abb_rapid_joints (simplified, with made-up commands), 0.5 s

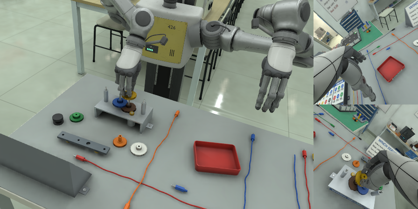R joints 134 42 -114 121 82 -58 112, 590 7 132, 0 0 -100, 100 -9 0, 16, tips 16 35 134, 25 67 135, 7 67 136, -11 45 64. L joints 66 85 -28 112 84 -92 43, 601 413 245, 0 0 -100, -100 0 0, 104, tips 9 10 133, 25 -112 135, 6 -113 135, -11 -113 131. Torso joints 494. Camera 1286 244 648, -78 -15 -61, -27 96 11
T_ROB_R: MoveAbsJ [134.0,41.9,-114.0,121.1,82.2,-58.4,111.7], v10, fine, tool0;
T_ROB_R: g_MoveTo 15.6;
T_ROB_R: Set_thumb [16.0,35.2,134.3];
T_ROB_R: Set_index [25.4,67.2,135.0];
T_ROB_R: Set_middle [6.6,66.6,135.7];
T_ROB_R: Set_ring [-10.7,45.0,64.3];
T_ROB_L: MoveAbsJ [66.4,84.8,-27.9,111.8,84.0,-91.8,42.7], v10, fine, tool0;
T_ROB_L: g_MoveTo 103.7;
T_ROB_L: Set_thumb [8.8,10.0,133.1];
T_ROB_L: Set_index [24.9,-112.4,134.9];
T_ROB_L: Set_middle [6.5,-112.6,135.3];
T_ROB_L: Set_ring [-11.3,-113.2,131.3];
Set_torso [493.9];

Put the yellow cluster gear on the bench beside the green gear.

T_ROB_R: MoveAbsJ [133.0,44.5,-114.6,119.0,83.4,-58.0,106.9], v60, fine, tool0;
T_ROB_R: g_MoveTo 0.8;
T_ROB_R: Set_thumb [16.0,40.1,133.3];
T_ROB_R: Set_index [25.5,65.3,134.7];
T_ROB_R: Set_middle [7.1,63.4,133.9];
T_ROB_R: Set_ring [-10.7,45.0,64.0];
T_ROB_L: MoveAbsJ [66.5,84.7,-27.9,111.8,83.9,-91.9,42.7], v10, fine, tool0;
